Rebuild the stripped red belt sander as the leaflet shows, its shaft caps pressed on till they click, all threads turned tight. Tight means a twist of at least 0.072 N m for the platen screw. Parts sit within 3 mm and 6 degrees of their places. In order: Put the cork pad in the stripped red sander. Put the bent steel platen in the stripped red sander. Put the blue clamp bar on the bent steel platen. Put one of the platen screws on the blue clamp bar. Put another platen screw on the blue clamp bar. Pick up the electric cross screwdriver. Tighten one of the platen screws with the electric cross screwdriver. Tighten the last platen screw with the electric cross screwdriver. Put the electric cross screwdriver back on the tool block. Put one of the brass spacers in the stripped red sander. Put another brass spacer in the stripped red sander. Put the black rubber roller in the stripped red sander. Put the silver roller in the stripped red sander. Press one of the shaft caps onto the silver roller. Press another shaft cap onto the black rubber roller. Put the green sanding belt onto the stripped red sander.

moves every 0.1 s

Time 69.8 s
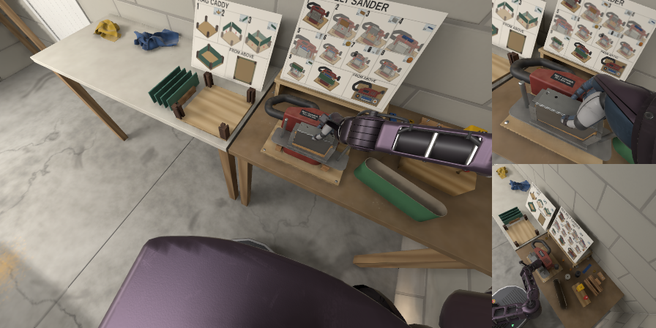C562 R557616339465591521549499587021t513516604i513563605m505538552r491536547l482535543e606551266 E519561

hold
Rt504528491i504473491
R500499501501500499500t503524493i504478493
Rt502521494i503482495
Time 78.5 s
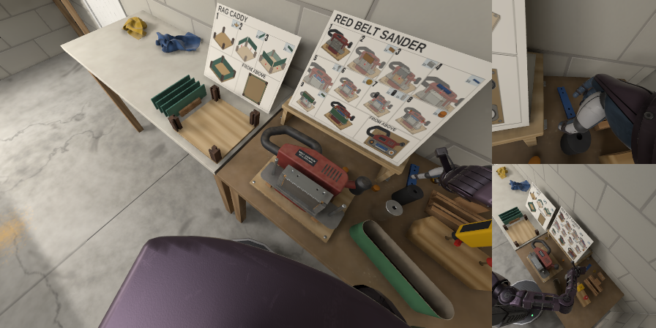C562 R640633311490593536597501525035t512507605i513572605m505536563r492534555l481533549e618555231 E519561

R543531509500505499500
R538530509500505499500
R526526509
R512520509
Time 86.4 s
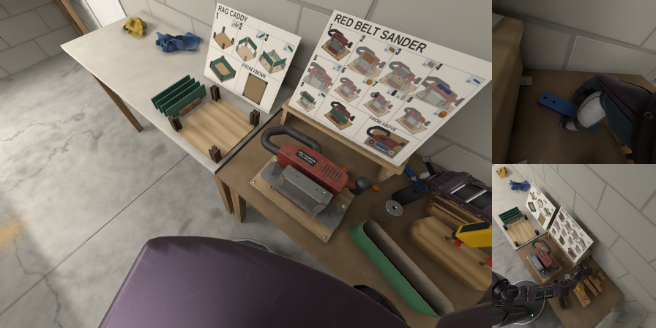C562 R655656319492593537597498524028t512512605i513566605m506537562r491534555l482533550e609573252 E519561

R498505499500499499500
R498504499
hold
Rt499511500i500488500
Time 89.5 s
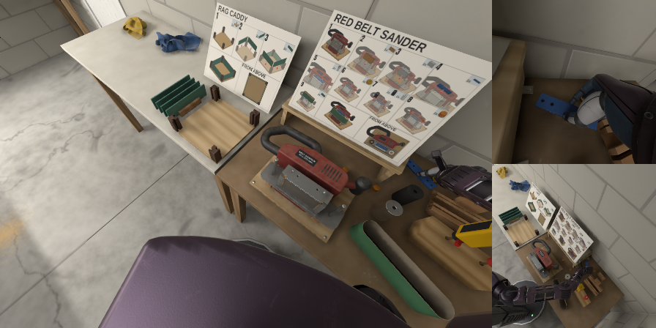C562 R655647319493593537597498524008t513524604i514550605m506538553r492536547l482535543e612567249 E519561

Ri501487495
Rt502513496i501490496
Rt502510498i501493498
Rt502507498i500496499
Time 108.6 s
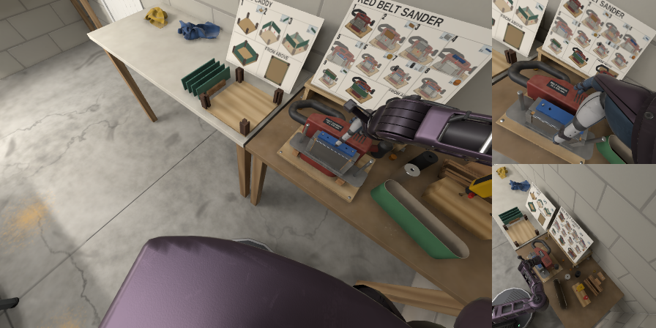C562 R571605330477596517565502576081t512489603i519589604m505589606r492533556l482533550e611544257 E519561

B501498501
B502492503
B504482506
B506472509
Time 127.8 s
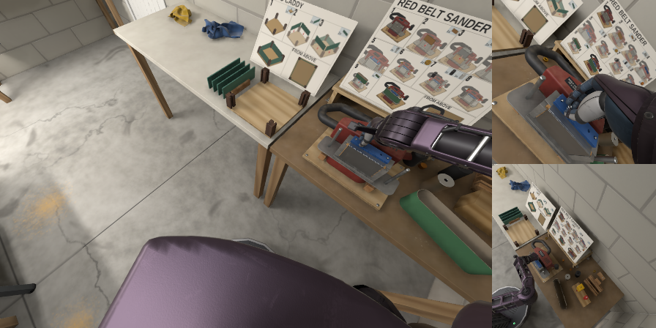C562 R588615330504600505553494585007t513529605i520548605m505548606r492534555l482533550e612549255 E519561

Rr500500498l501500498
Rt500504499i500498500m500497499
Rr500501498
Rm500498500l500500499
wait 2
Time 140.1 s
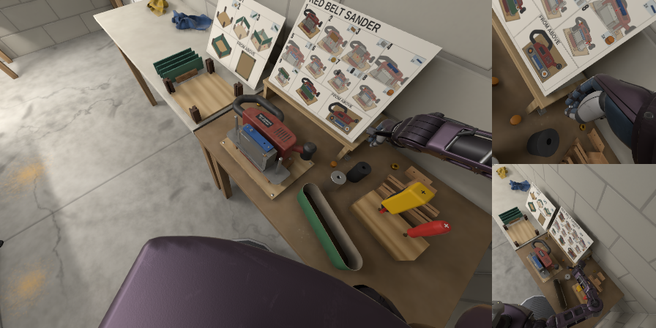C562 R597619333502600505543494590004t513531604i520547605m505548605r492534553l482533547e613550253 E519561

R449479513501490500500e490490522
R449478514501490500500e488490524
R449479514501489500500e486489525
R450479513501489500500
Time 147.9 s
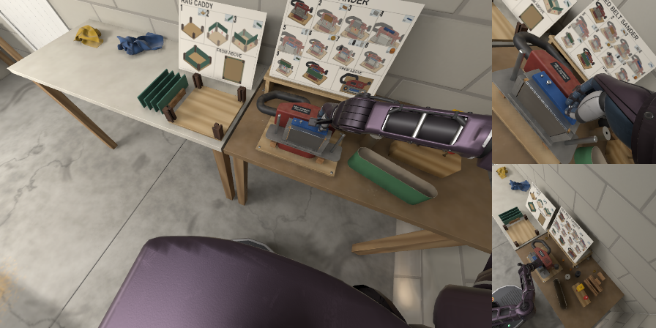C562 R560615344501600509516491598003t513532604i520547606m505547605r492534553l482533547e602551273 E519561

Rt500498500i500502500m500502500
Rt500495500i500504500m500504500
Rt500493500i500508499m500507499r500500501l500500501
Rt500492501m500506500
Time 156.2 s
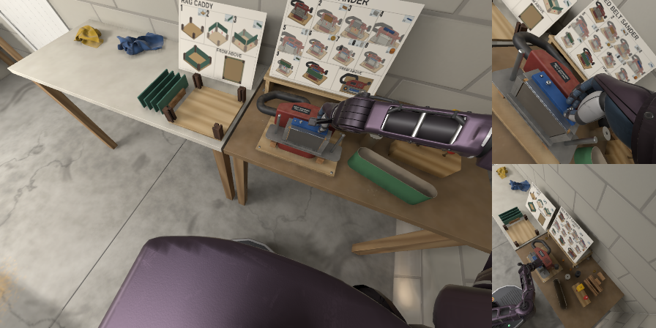C562 R560615344501600509516491598010t513527605i520549605m505550605r491534552l482533548e601551273 E519561

hold
R497500501
hold
hold
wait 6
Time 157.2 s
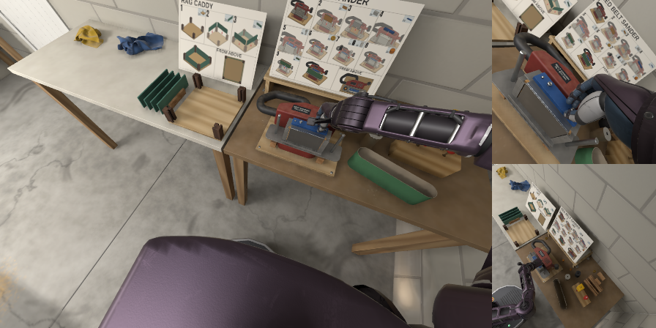C562 R559615345501600509516491598010t512527605i520549605m505550605r491534552l482533548e601551273 E519561

R500499500499500500500t500502500i500501501m500501500r500500501
Rt500500499i500503501m500502500r500500502l500500501
R500499500499500500500t500498500i500504500m500503500r500499502
Ri500503500r500500502l500500501
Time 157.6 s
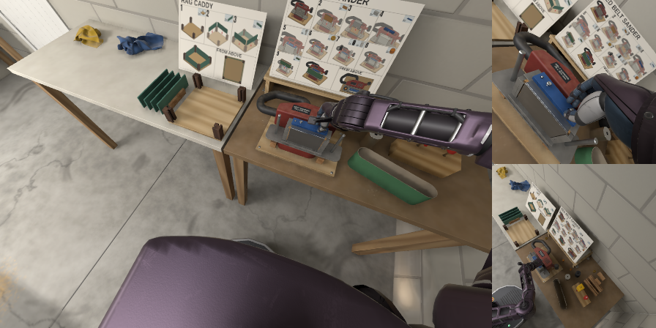C562 R559615345501600507516493598013t513526604i520552605m505553605r491534554l482533549e601550273 E519561

R499500500499499500500l500500501
R499500499
R499499499499500500500
hold
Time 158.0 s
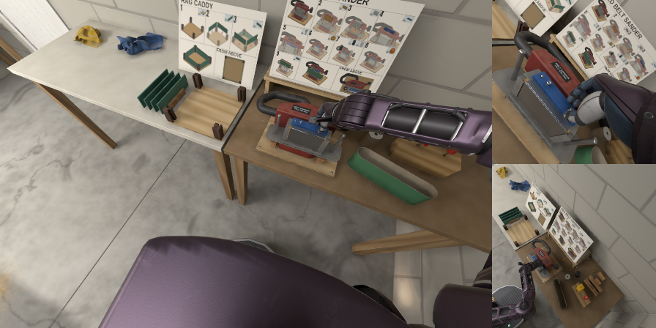C562 R559615345500600506515494599015t513526605i520553605m505553605r491534555l482533550e601550273 E519561

R499499500498500500500
hold
R500499499499500500500
R500499499499500500500
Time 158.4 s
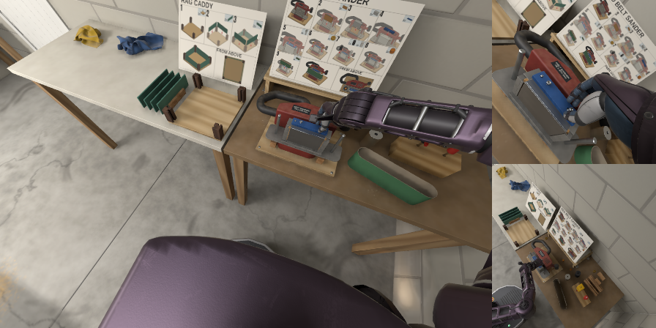C562 R560615344500600504515496599015t513526605i520553605m505553605r491534555l482533550e601549273 E519561

hold
R499500499499500500500
hold
R500499500499500500500
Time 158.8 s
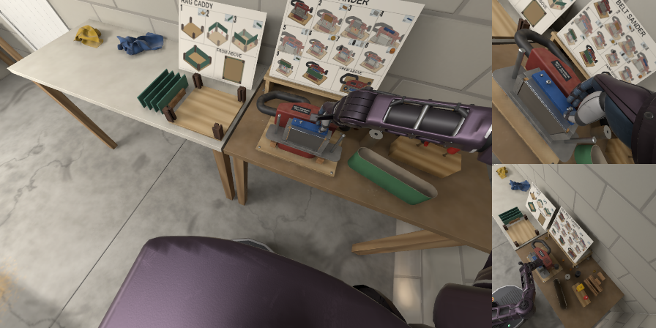C562 R560615344500600503515497599015t513526605i520553605m505553605r491534555l482533550e601549273 E519561

R500499500499500500500
R499499499499500500500
R499499499499500500500
R499500499499500500500
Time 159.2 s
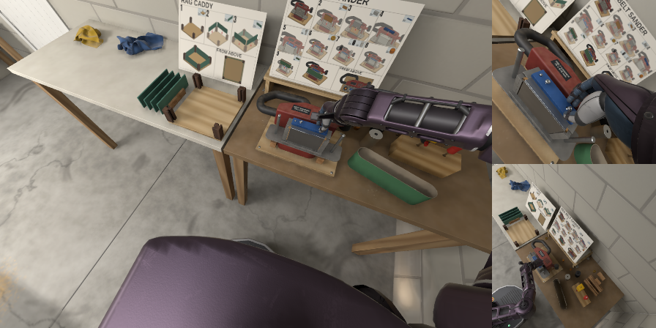C562 R560615344500600501515499599015t513526605i520553605m505553605r491534555l482533550e601549274 E519561

R499500499499500500500
hold
R499499500
Rt500506500i500495500m500495500
hold
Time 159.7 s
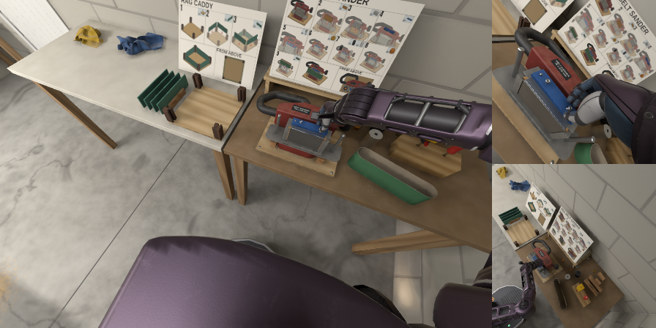C562 R560615344500600500515500599014t513526605i520552605m506553605r491534555l482533550e600549274 E519561

Ri500495500m500495500
Rt500504499m500499499l501500500
Rm500499499r500500499l501500499
Rt500503499i500498499m500498499r500500498
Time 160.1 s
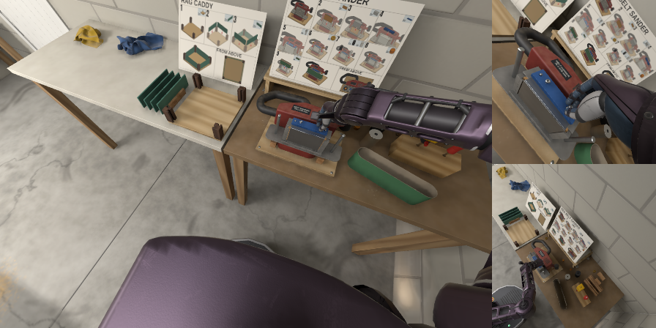C562 R560615344500600500515500599004t513532604i520548605m506549605r491534555l482533549e600549274 E519561

Rl500500498
hold
Rr500500499
hold
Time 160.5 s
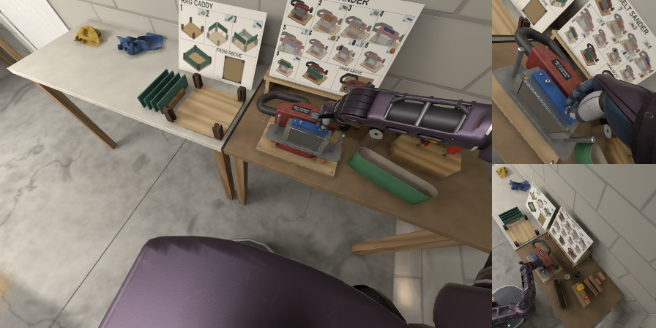C562 R560615344500600500515500599003t513532604i520546605m506548605r491534553l482533548e600549274 E519561

hold
R498500499
R497500499
R496500499
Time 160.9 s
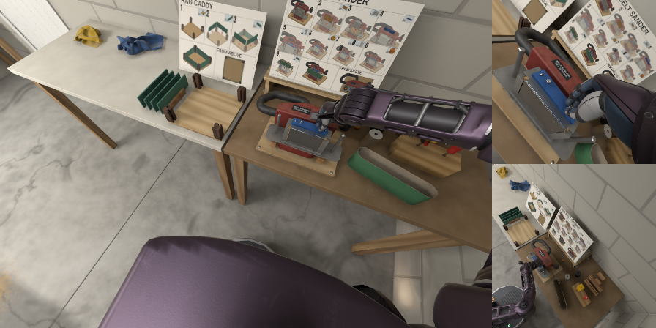C562 R560615344500600500515500599003t513532604i520546605m506548605r491534553l482533548e600549274 E519561

R496499499
R497500499
R498500499499500500500
hold
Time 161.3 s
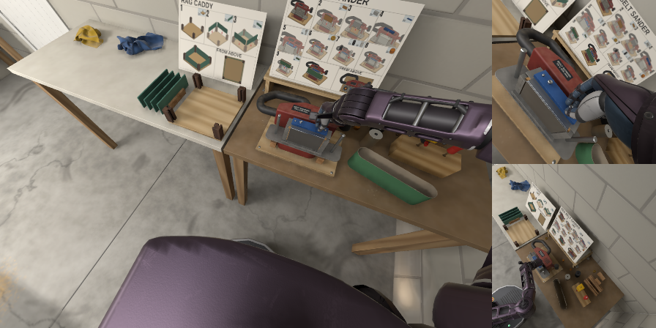C562 R559615344500600499515501599003t513532604i520546605m506548605r491534553l482533548e600549274 E519561

R499500500
hold
hold
R499500499499500500500
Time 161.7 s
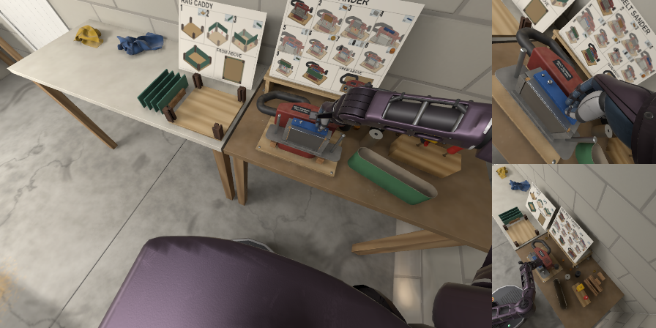C562 R559615344500600499515501599003t513532604i520546605m506548605r491534553l482533548e600549274 E519561

Re498496502
R499501500
hold
R499501500499500500500
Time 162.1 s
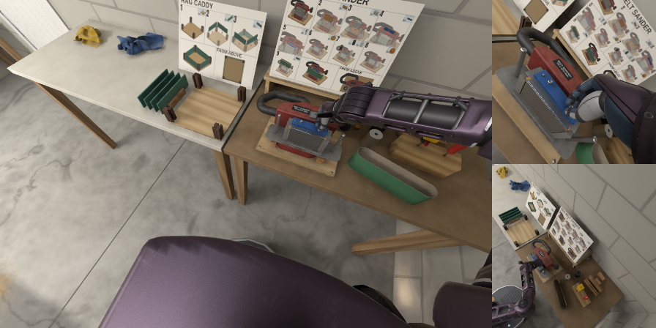C562 R559615344500600498515502599003t513532604i520546605m506548605r491534553l482533548e600547275 E519561

hold
hold
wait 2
Rt500507498i499498500m499497500
R499500499t500508497i499497499m500497499r500500499
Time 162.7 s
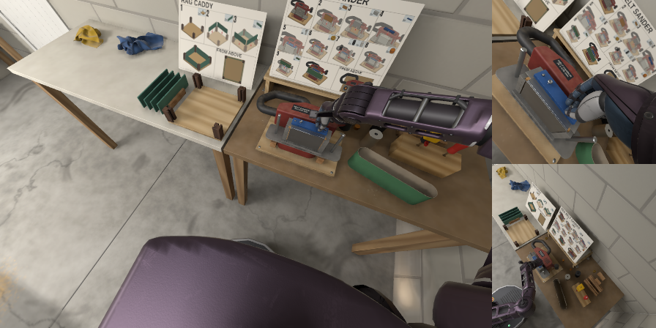C562 R559615344499600498515502599003t513532604i520546605m505548605r491534553l482533548e599547275 E519561

Rt500503499i500499499m500499499r500500499
Rt500497501i500502500m501501500r500500501
Rt500495500i501504500m500503500r500500501
Rt500494500i500506500m500506500
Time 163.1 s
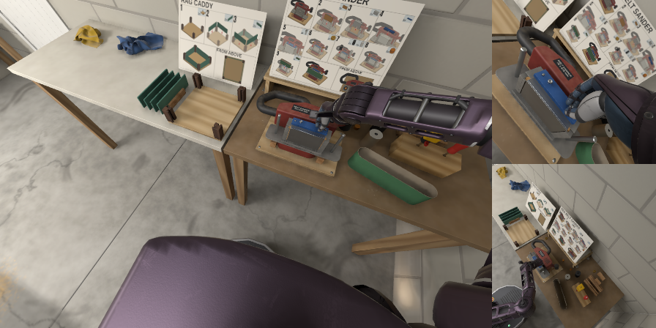C562 R559615344500600498515503599005t513530604i520547604m506549605r492534553l482533548e599547275 E519561

Rm500505500
Rm500504500
hold
Rm500502501
Ri501501501
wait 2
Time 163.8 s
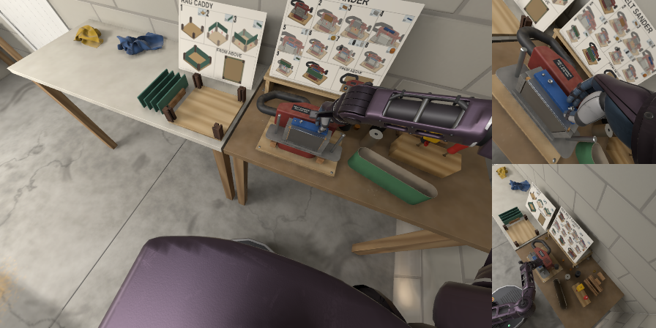C562 R559615344500600498515502599014t513526604i521552605m506554605r492534553l482533548e599547275 E519561

R500500500
R500499499
R501498499i500501500
R501498499
Rt500499500m500499500r500500501l500500501
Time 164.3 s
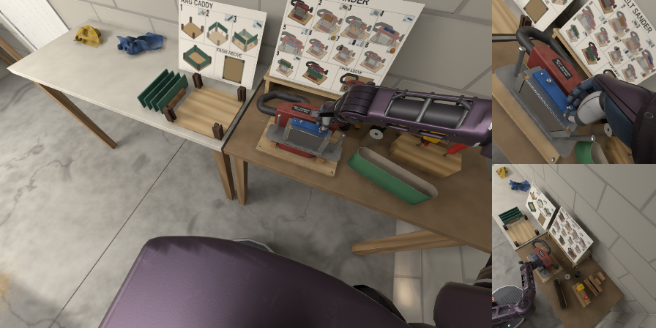C562 R560615344499600497515503599015t513526604i521552605m506555605r492534553l482533548e600547274 E519561

Ri499501500
Rt500504500i499496500m500495500r500500502l500500502
Rt500504500m500495500r500500502
Rm500495500
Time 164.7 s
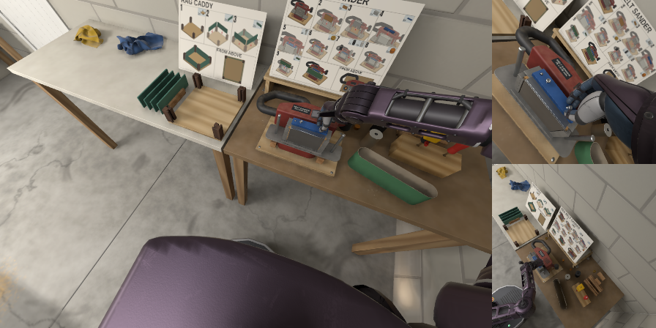C562 R560615344499600497515503599008t513529604i520549605m506550605r492534555l482533550e600547274 E519561

Rt500503500i500497500m500496500
Ri500499500m500499500r500500499
Ri500498500m500498500r500501500
Ri499500500m500498499r500500499
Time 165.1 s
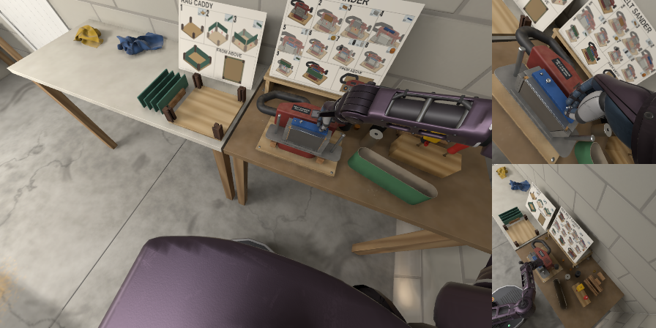C562 R560615344499600498515503599005t513530604i520547605m506548606r492534555l482533550e600547274 E519561

Rr500500499l501500499
Rt500502499i500499500m500498499r500500498
Rt500503499l501500498
hold
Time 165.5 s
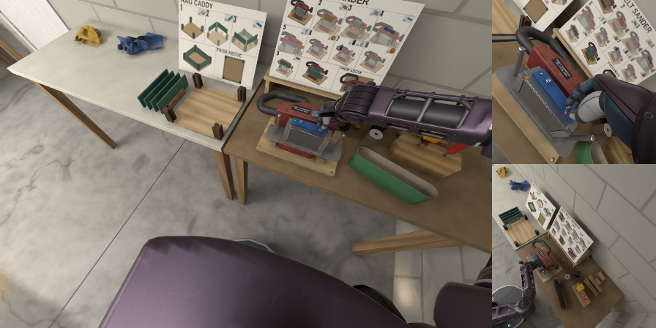C562 R560615344499600498515503599004t513531604i520547605m506547605r492534553l482533548e600547274 E519561

Rr500500499l500500499
hold
hold
R498499500
R497499501
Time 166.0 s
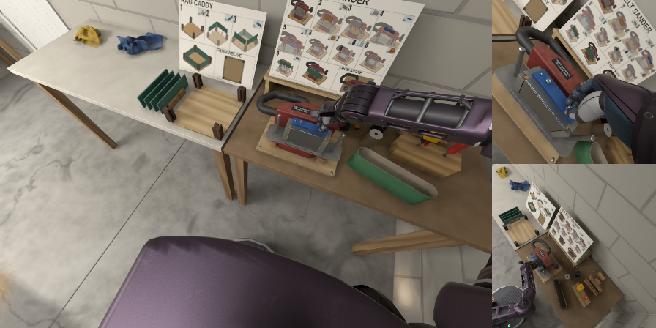C562 R560615344499600497515503599004t513531604i520547605m506547605r492534553l482533548e600547274 E519561

R496500501
R496500501
R497500500
R498501500
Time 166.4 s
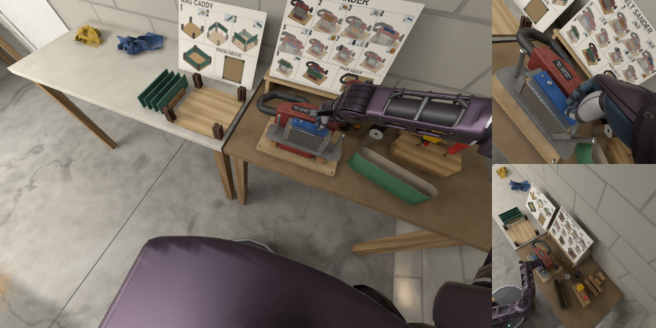C562 R559615344500600497515503599003t513531604i520547605m506547605r492534553l482533548e599547275 E519561

hold
R499501499
hold
R500501499
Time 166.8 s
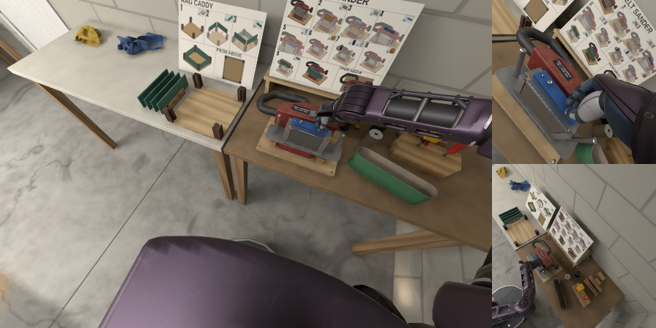C562 R559615345500600498515502599004t513531604i520546605m506547605r492534553l482533548e599547275 E519561

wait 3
R499500499t500501500m500499500
Rt500501500m500500501
Rt500498500i500502500m500502500
Rt500496500i500505500m500505500
Rt500495500i500506500m500506500
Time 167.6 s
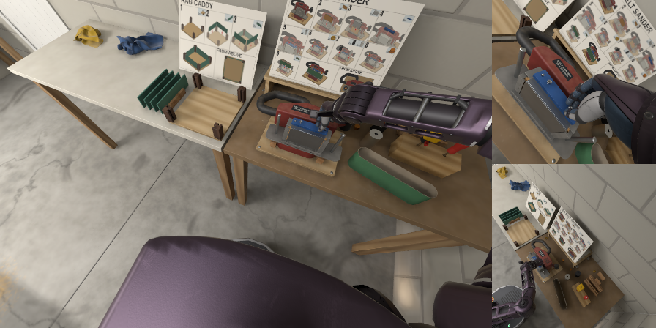C562 R560615344500600498515503599007t513529604i520548605m506549605r492534553l482533548e599547275 E519561

Rt500497500
hold
hold
R499493500i500502500m500502500
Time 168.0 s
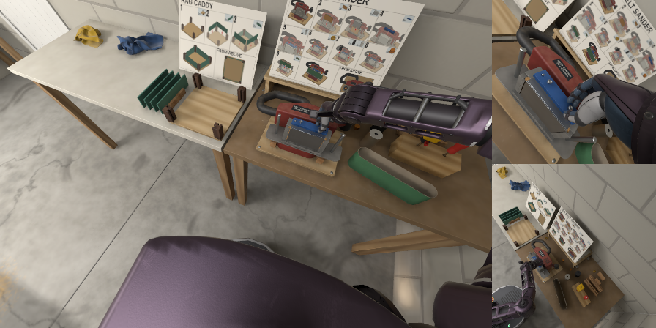C562 R560615344500600497515503599014t513526604i520552605m506553605r492534553l482533548e599547275 E519561

R499482500
R498474500t500499500r500500501l500500501
R498472499r500500502
R498479499
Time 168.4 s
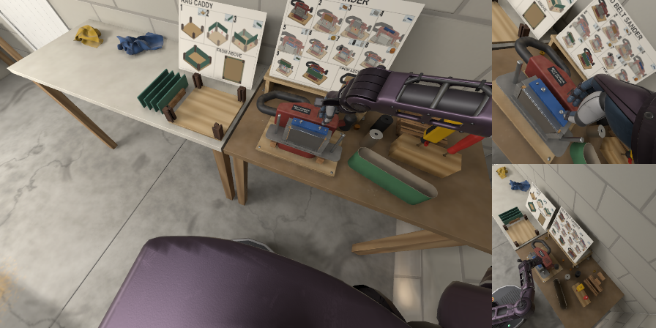C562 R559605344499600498515502599016t513525604i520553605m506554605r492534554l482533548e600543274 E519561

R499490499l500500501
Rr500500501l500500501
hold
hold
hold
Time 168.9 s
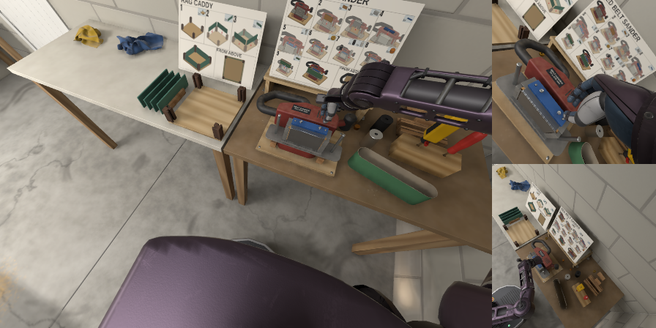C562 R559604344499600498515503599016t513525604i520553605m506554605r492534555l482533549e600542273 E519561

Re503514498
R498499500e506527496
Re506532497
hold
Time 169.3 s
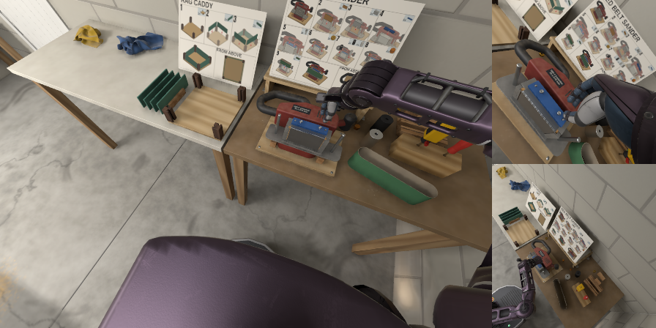C562 R559604344499600497515503599016t513525604i520553605m506554605r492534555l482533549e601550272 E519561

hold
hold
hold
R499500499
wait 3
Rt500499500i500502501
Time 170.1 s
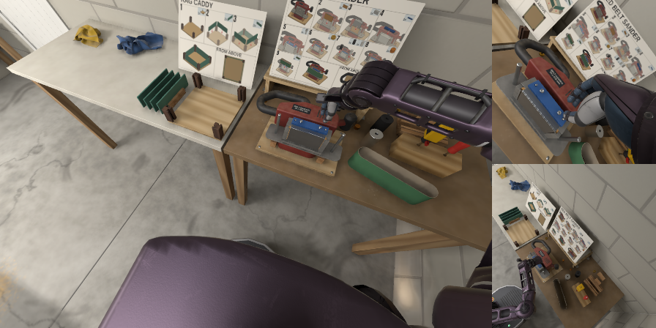C562 R559604344499600497515503599016t513525604i520553605m506554605r492534555l482533549e602551272 E519561

Rt499492502i500510503m500505502r500500503l501500501
Rt499480502i500522502m499516502r500499518l501497510
Rt500471500i498527500m499525502r498518541l500506531
Rt500472497i498525497m498526500r497544544l495532540
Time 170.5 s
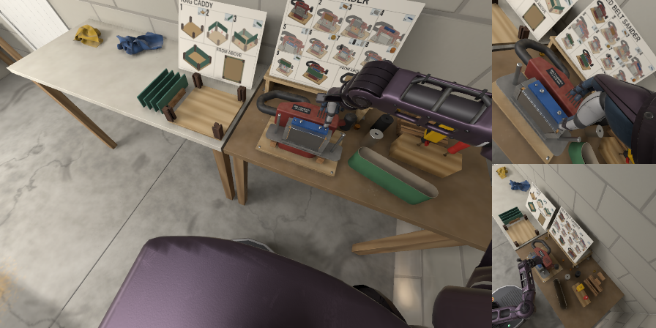C562 R559604344499600497515503599061t512503606i519579607m505574608r491539587l483532571e602551272 E519561

Rm498520498r497555527l493555525
Rt500491498m499512498r500536507l494544508
Rr501517498l499524496
Rr501507498l500509496
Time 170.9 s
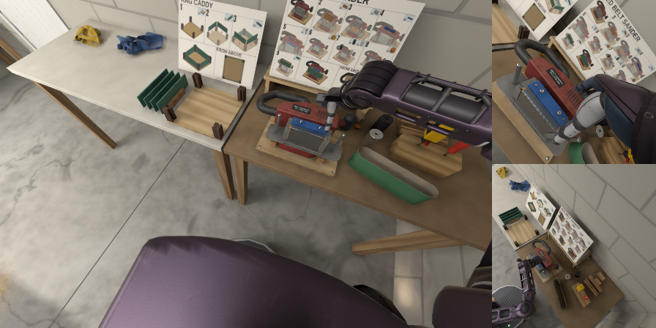C562 R559604344499600497515503599081t512489603i518588604m503589606r490586603l476583588e602551272 E519561

R503499499500502501500t500512502i500489501m500489500r500492499l501497501
R510498498501506505500t500512501i500488501l500496502
R518498496502510509500t500507501i500495500m500489500r500495500l500497501
R523499495503512511500t500503500i500498500m500496500r500497500l500499501
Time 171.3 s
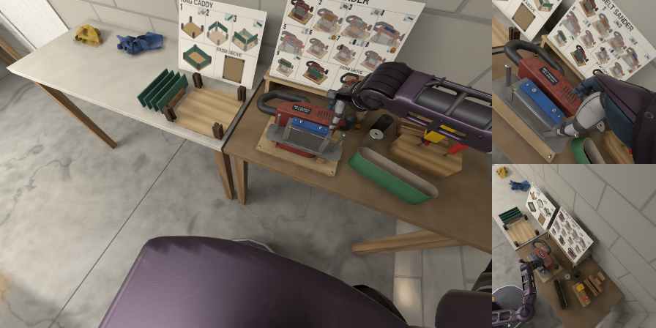C562 R565603343491600500525503597066t512500605i518579605m504578606r490579602l477580590e604552269 E519561

R526499494504514512500t500504500i500498500m500499499r500499500l500497501
R526498494505514513500t501518500i500490500m500497499r500498500
R526498494506515513500t500505500i500498500m500498500
R526498494506515512500t500497500i500502500m500500501
